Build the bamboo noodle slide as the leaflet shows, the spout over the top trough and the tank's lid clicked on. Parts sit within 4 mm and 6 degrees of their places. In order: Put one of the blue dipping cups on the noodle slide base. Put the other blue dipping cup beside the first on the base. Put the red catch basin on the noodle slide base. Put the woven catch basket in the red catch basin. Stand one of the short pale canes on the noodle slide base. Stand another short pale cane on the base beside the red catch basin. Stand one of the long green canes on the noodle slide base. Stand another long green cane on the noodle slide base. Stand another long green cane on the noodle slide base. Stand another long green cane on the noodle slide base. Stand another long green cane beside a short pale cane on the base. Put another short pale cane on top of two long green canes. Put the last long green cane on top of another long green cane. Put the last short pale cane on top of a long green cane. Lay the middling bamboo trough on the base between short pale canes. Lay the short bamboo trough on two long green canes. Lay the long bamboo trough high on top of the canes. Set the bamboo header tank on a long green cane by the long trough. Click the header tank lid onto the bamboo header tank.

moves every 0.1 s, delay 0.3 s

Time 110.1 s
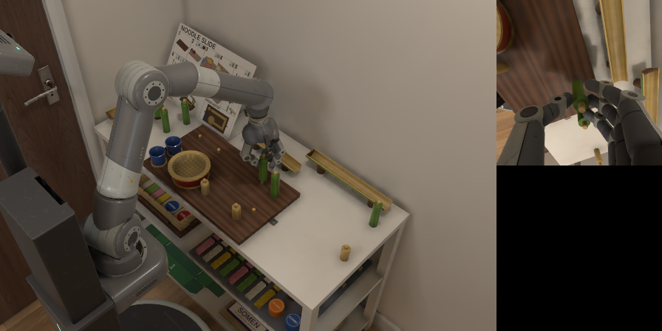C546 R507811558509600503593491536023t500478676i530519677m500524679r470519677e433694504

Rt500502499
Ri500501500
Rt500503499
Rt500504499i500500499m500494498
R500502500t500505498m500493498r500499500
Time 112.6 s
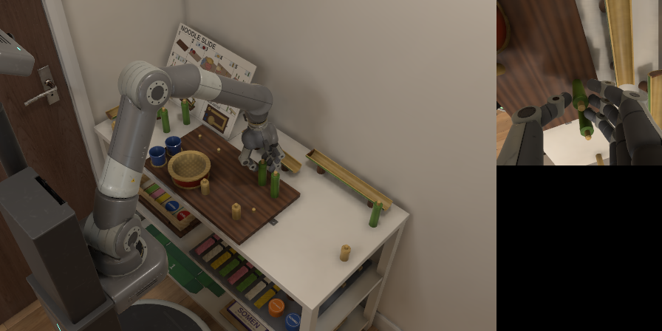C546 R507815559508600503593491536031t500473676i530523677m500527679r470522677e434696505

R481473516t500498500r500502500
R471481524
R463488530r500501500
R459494533
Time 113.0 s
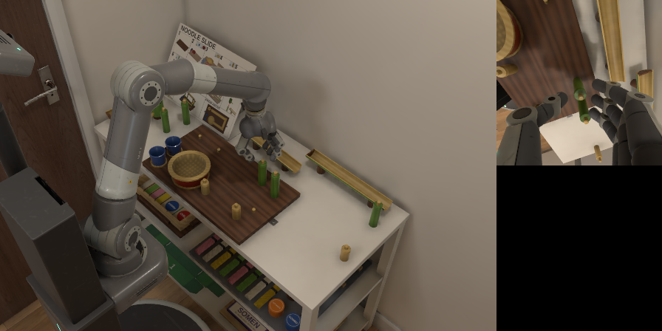C546 R503803562508600504593491536043t500466676i530531678m500532679r470531678e429692501

R458498534
R457501534
R457503534e485504515
R458503534
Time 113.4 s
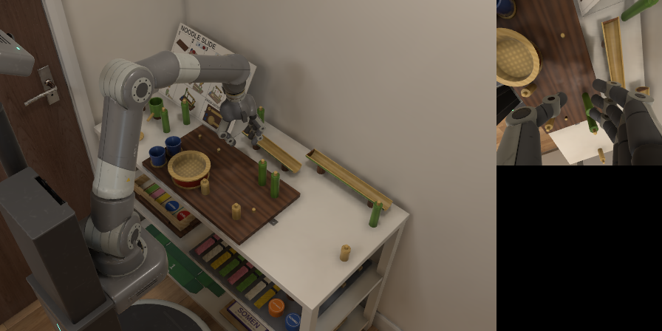C546 R488799574509600503593491536043t500466676i530532678m500532679r470532678e425691502

R458502534
R458503533
R457503534
R458503534
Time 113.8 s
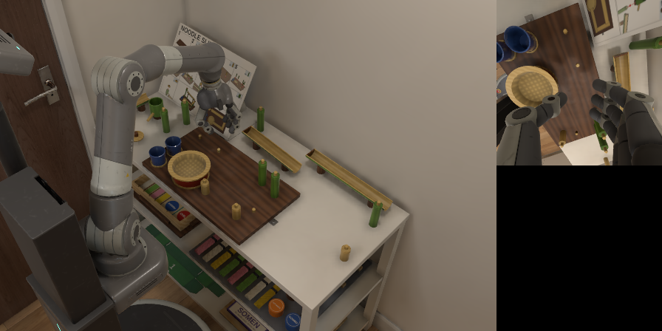C546 R468800592509600503593491536043t500466676i530532678m500532679r470532678e417694510

R458502534
R458502533
R458503533
R458504534
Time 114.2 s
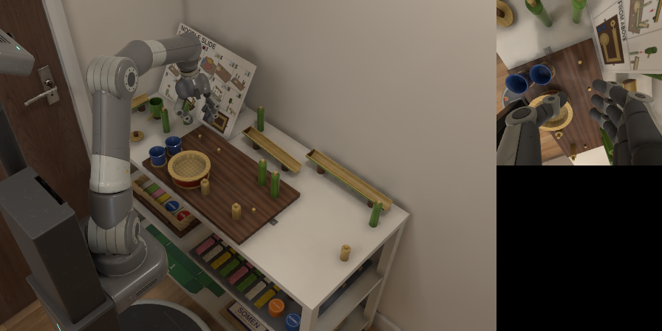C546 R449801607508600503593491536043t500466676i530532678m500532679r470532678e412698518

R458505534
R461506531
R465508528
R473509521
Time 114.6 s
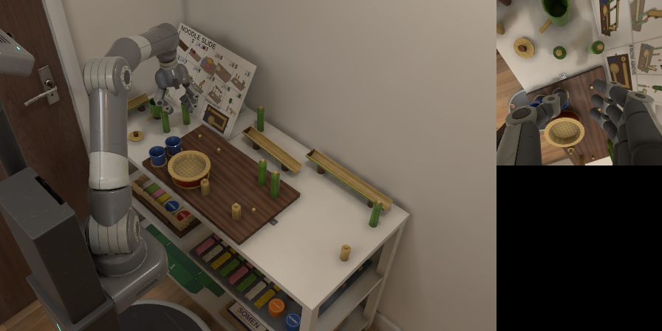C546 R431803623508600503593491536043t500466676i530532678m500532679r470532678e406706528

R483510514
R491508507
hold
hold
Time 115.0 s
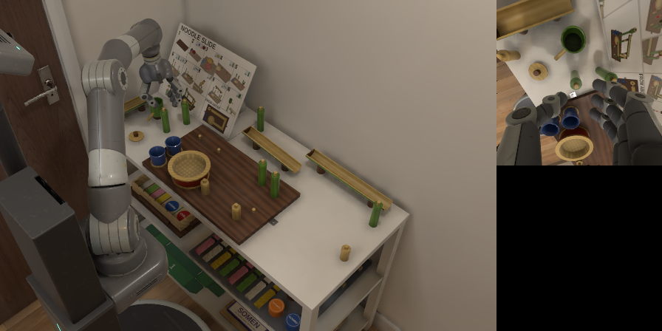C546 R419807632509600503593491536043t500466676i530532678m500532679r470532678e402714535

hold
hold
hold
hold
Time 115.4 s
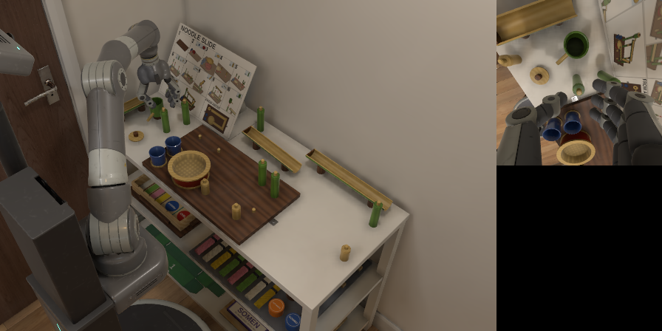C546 R418808633508600503593491536043t500466676i530532678m500532679r470532678e401714536

R501500500
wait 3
R500507500
R501515500
R501521500
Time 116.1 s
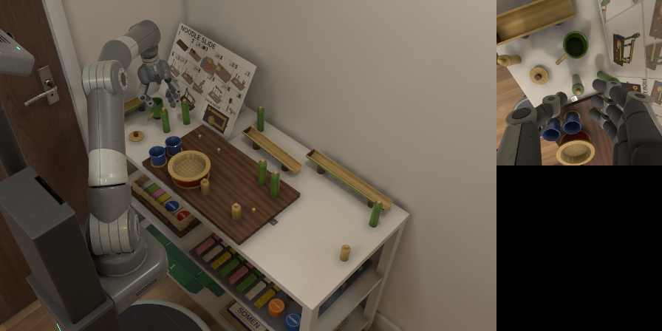C546 R418808633508600503593491536043t500466676i530532678m500532679r470532678e402714536

R500522500
R500519499
R500515500
R500511500
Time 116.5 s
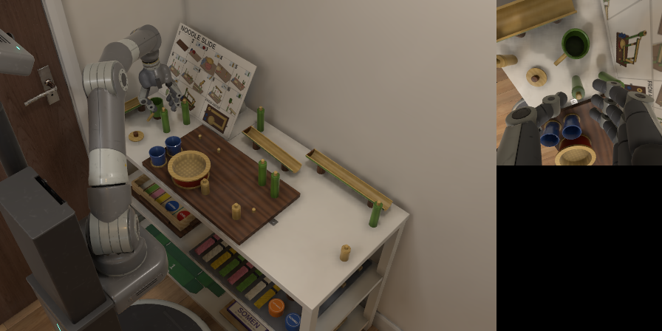C546 R419814633508600503593491536043t500466676i530532678m500532679r470532678e402716537

R500509500
hold
hold
R500500499
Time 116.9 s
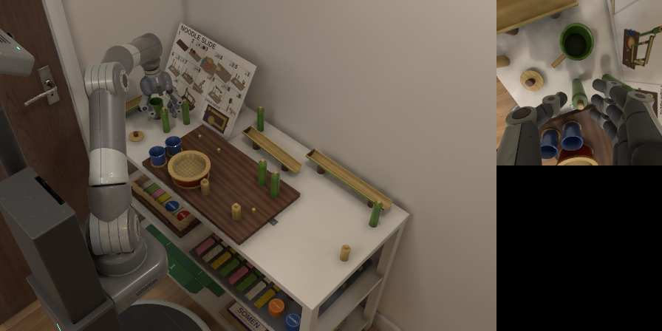C546 R418821633508600503593491536043t500466676i530532678m500532679r470532678e401718539

hold
R500500500t500504500i500496500m500495499r500496500
Rt500511500i500489500m500488499r500489500
Rt500506499i500497500m500496499r500497500
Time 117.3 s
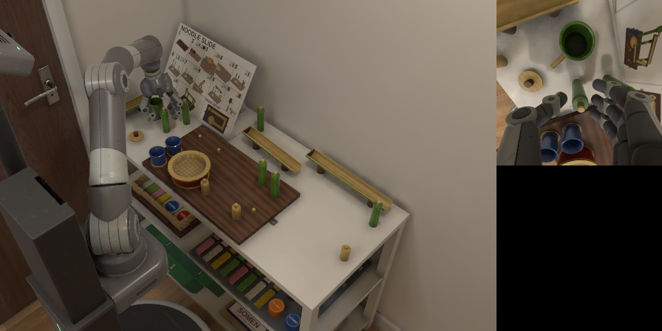C546 R418822633508600503593491536043t500466676i530532678m500532679r470532678e402718539

Rt500502500i500498500m500498500r500498500
Rt500505500i500496500m500496500r500495500
Rt500508498i500494499m500495499r500494499
Rt500502500i500497500m500498500r500497500
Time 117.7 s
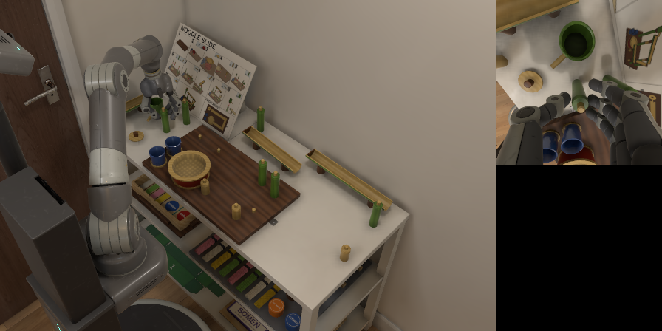C546 R418822633508600503593491536030t500473675i530526678m500526678r470526678e402718539

Rt500502499i500499499m500499499r500499499
Rt500507498i500497499m500495499r500497499
Rt500513496i500494498m500492498r500494498
R500499500t500512496
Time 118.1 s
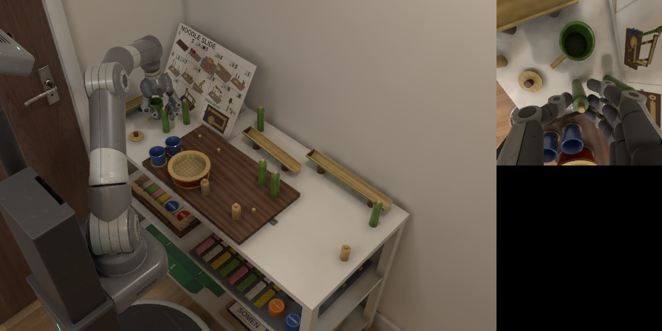C546 R418822633508600503593491536025t500476675i530522678m500524678r470522678e402718539

R500495500i500495499m500489497r500495499
R500489500t500508498m500487497r500498500
R500483500t500506498i500499500m500490497
R500480500t500504499i500501501m500491498r500501501
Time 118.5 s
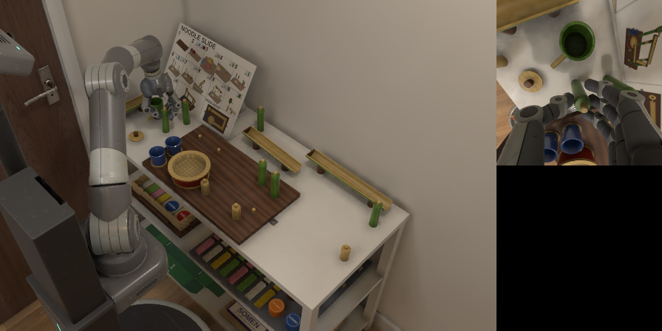C546 R418821633508600503593491536023t500480674i530516676m500526679r470516676e402718539

R501481500t500503499i500502501r500502501
R500485499t500502500i500503501m500492498r500502501
R500492499t500501500m500493498r500502501
R500497500t500501500i500503501r500502501
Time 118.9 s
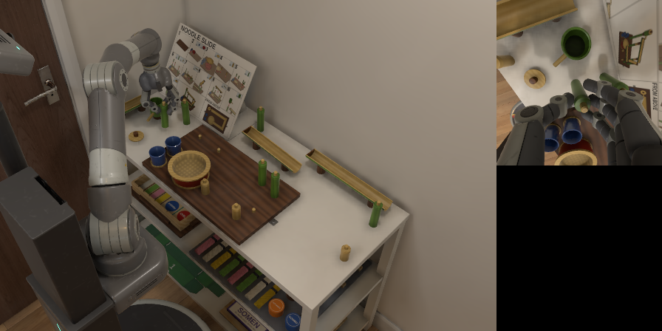C546 R418815633508600504593491536023t500479675i530515676m500526679r470516676e402716538

Rt500501500
Rt500501500m500495499r500502501
R502499499t500501500i500501500r500502500
R510498495t500500499i500501500m500496499
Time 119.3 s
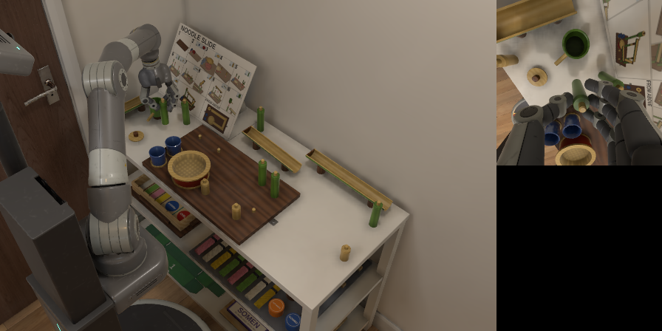C546 R418812633508600503593491536024t500477676i530518677m500525679r470518678e402715537

R521497490
R532495485i500501500m500497499r500501500
R539495481t500503499m500496499r500499500
R543496479t500507498i500498499m500494498r500498499
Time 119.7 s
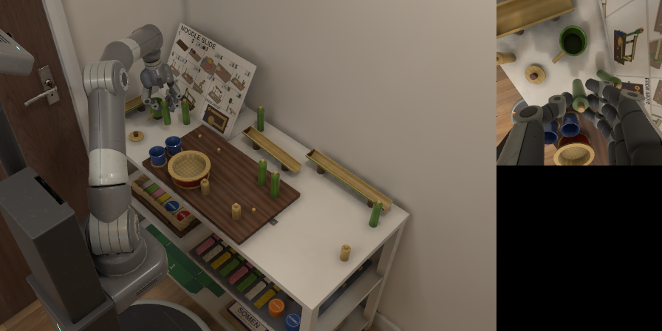C546 R421811632508600503593491536025t500476676i530519678m500524679r470520678e402714536

R544497479t500508498i500497499r500497499
R539499481m500493498
R532501485
R521505489499500500500t500505499m500493498
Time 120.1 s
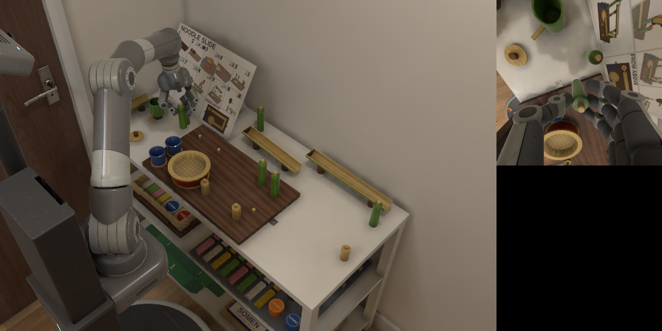C546 R439809623508600504593491536024t500476675i530519677m500523678r470519677e409709531

R512506494t500504499m500494498
R505505498t500503499i500501500r500501500
hold
R500500500t500502500i500501501
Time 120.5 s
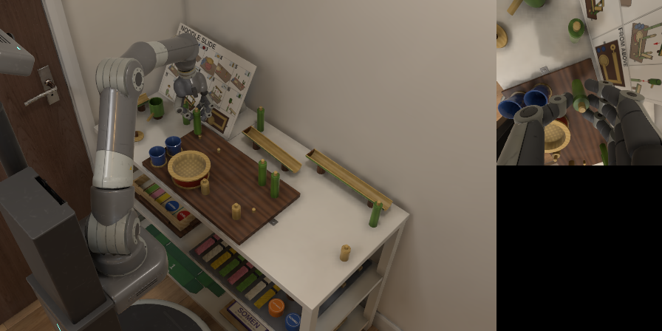C546 R451811617508600503593492536023t500477676i530517677m500524678r470517677e414706528

Rr500501501
Rt500503499
Rm500495499
Rt500502499i500501500m500496499
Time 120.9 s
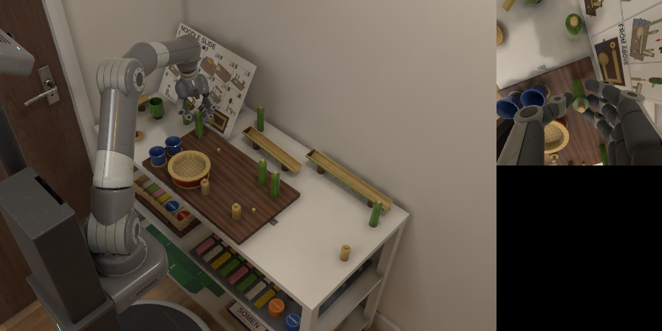C546 R451811617508600503593492536024t500477676i530518677m500524678r470518677e415706528

R500501500500500501500r500501500
R501503500499500503500
R501505500m500495499
R501507500
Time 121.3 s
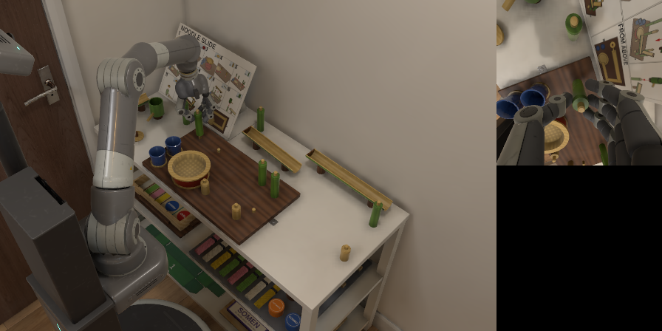C546 R451811617508600503593492536024t500476676i530519678m500524678r470519678e415706528

R500507499t500503499r500499500
R500507499i500499500
R500507500
R500506500
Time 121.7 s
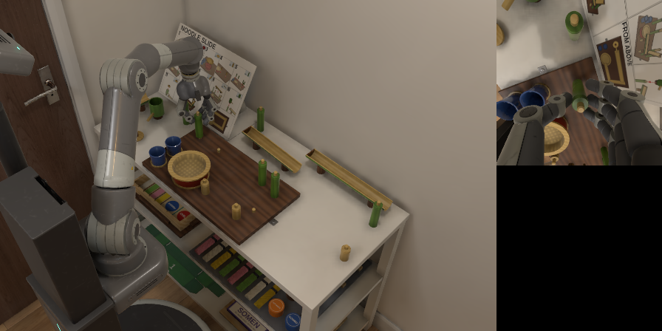C546 R451814617505600502593494536024t500476676i530519678m500523678r470520678e416708529

R500504500
hold
Ri500501500
Rm500496499
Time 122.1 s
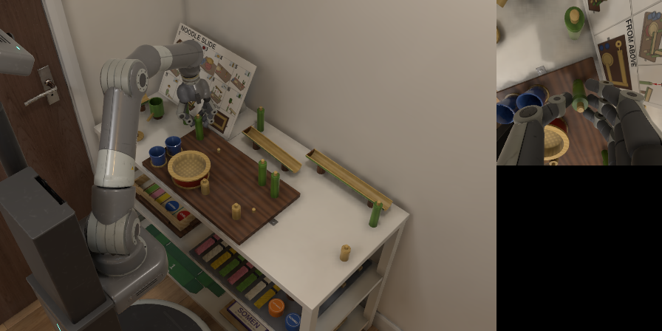C546 R452817617505600502593494536024t500476676i530519678m500523678r470519678e416709530

Rt500502499m500497499
Rt500501500i500499500m500499500
R500499500t500499500i500501500m500501500r500501500
R500498500t500498500i500502500m500502500r500503500
R500497500t500496500i500504500m500503500r500504500
R500492500t500495500i500505500m500504500r500505500
R500485500t500491500i500510500m500508500r500511500
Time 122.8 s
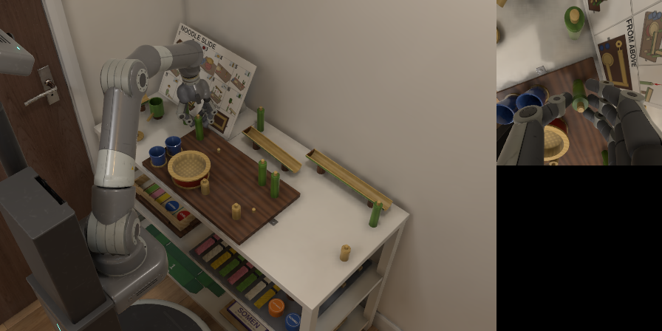C546 R451817617505600502593494536026t500475676i530519678m500525679r470519678e416709530

R499475502i500509500m500505499
R497469506501502500500
R491472515503505501500
R485481526505507501500
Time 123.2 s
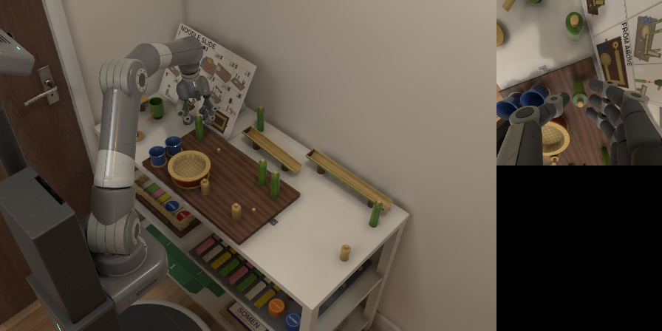C546 R451810617505600502593494536040t500468676i530529678m500531678r470529678e416707528

R480493536507510501500i500501500
R476502541508511501500
R477507540508511500500
R481511534507510500500
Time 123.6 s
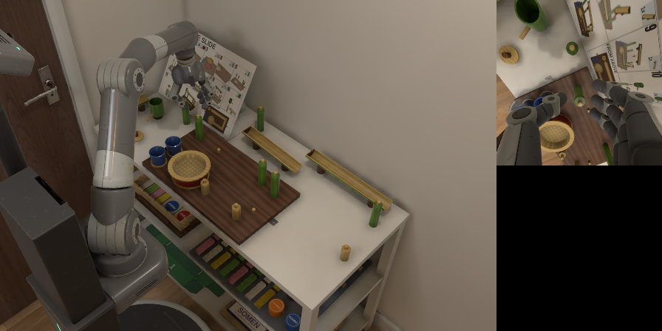C546 R445802628505600509596493525043t500465676i530531678m500532678r470532678e414709530

R488513523505507500500
R493513512503503500500
R498508505502501500500
hold
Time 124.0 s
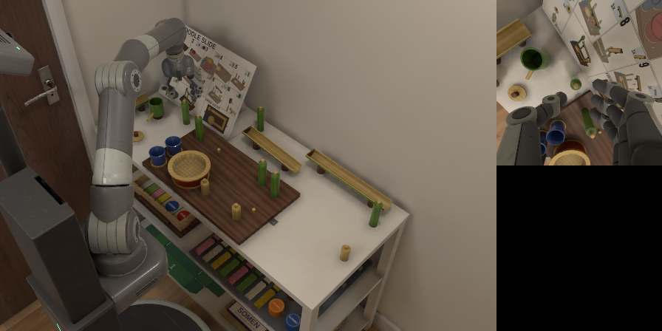C546 R438805642507599516599492512043t500465676i530532678m500532678r470532678e411715536

hold
hold
R500507499e497502501
R500515499e497504503
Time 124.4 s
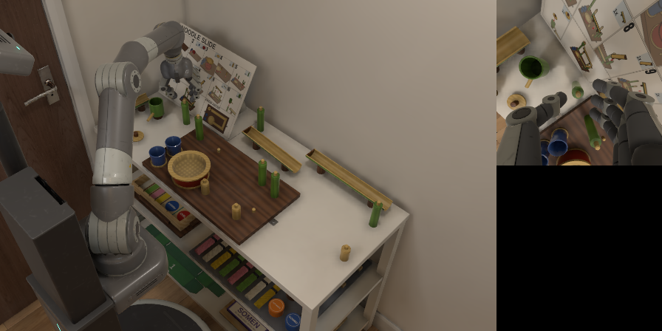C546 R437808644507598518599491510043t500465676i530532678m500532678r470532678e410717538

R499521500e498506504
R500523500
R500521499
R501515500
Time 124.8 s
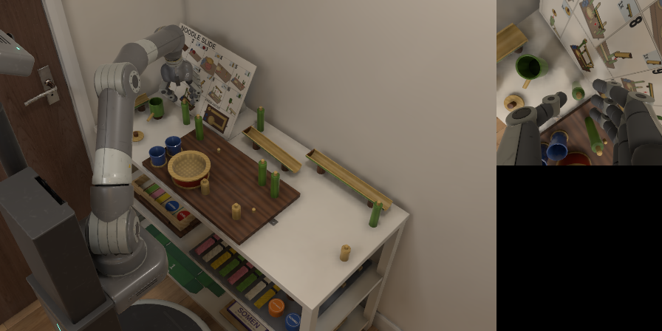C546 R437813644507598518599491510043t500465676i530532678m500532678r470532678e409718539

R501510500
R500509499
hold
hold
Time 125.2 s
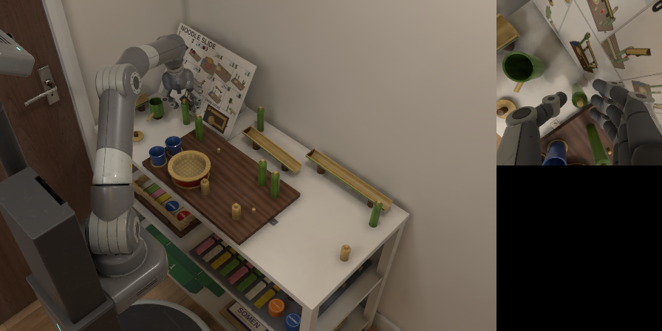C546 R437820644507598518599491510043t500465676i530532678m500532678r470532678e409720541

hold
R500500500
Rt500505499i500497500m500497500r500496500
Rt500512499i500489500m500489500r500489500
Rt500506499i500498500m500498500r500498500
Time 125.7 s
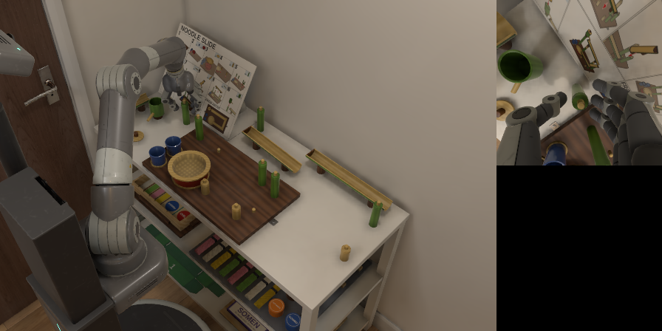C546 R437822644507598518599491510043t500465676i530532678m500532678r470532678e409721541

Rt500502500i500499500m500499500r500498500
Rt500504500i500496500m500496500r500495500
Ri500496500m500496500r500495500
Ri500496500m500496500r500495500
Ri500499500m500499500r500499500
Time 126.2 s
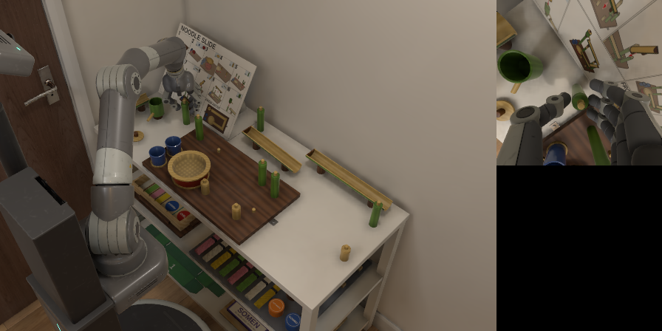C546 R437822644507598518599491510032t500472675i530527678m500527678r470527678e409721541

Rt500508497i500496499m500495499r500496499
Rt500515494i500493497m500492497r500493497
R500499500t500514495i500494498
R500495500t500511496i500495499m500489497r500495499
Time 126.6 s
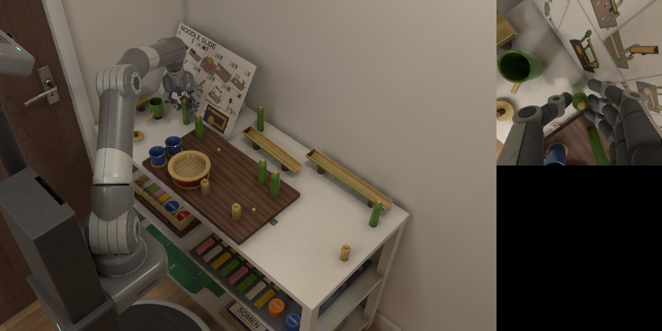C546 R437822644507598518599491510026t500475676i530523678m500524678r470521678e409721541

R500490500t500507498i500498500r500498500
R500484500m500486496
R500480500t500505499m500488497
R500480500t500504499i500501501m500490498r500501501
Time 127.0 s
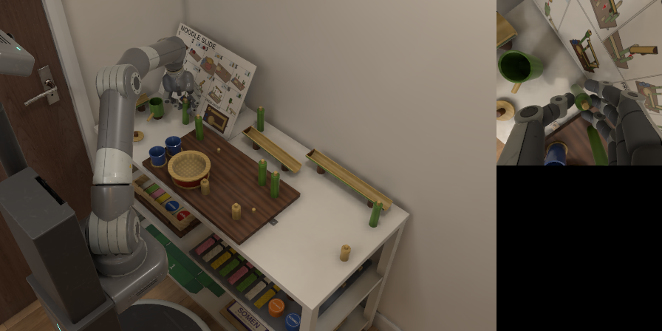C546 R437821644507598518599491510023t500481674i530517676m500527678r470515675e409721541

R500484500t500504499m500491498r500502501
R500492500t500503499i500502501
Rt500502500m500492498r500502501
Rt500501500i500502501m500493498r500502501
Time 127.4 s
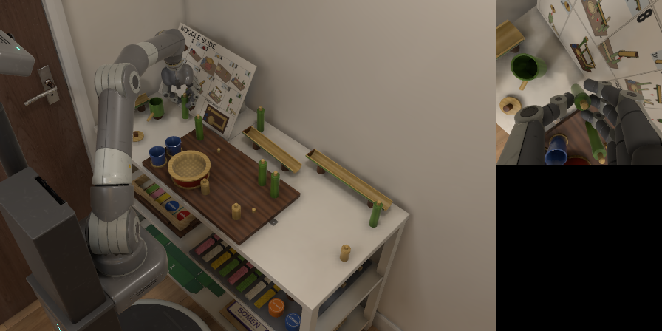C546 R437813644507598518599491510023t500479675i530517676m500526679r470515676e409718539

hold
R501497499t500501500i500502501r500502501
R500488499i500502500m500495498
R500476500t500501500m500495499r500502500
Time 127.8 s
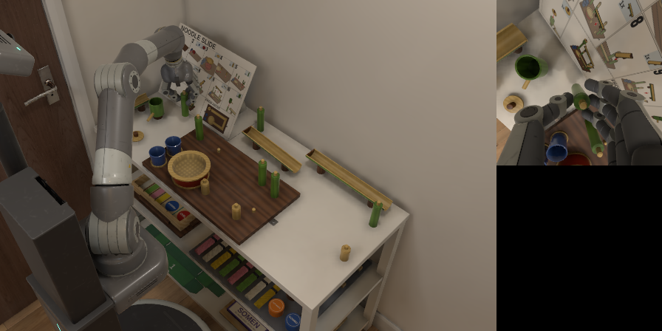C546 R437812644507598518599491510024t500478676i530518677m500525679r470517677e409718539

R500465500t500501499m500496499
R501459499i500501500
R505461493m500495499
R511467485t500504499i500499500r500499500
